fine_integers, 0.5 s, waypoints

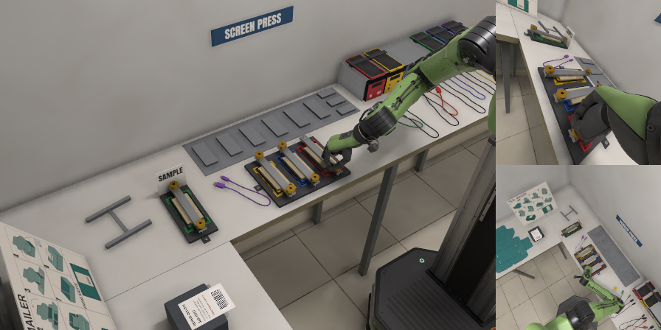R 322 -349 53, 1 4 -100, 60 -80 -3, 0, tips 25 51 117, 23 60 125, 6 63 125, -10 42 59. Base. Camera 1117 437 1128, -37 -61 -70, -85 52 -1
32208,-34916,5293,-29421,-9888,-314,0,2505,5133,11741,2345,5977,12487,636,6308,12519,-984,4215,5868,0,0,0

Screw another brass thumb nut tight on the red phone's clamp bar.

31569,-35022,5178,-29444,-9763,-114,4185,1307,1731,12432,2398,7258,12595,630,7220,12519,-975,4034,6621,-22,0,-7
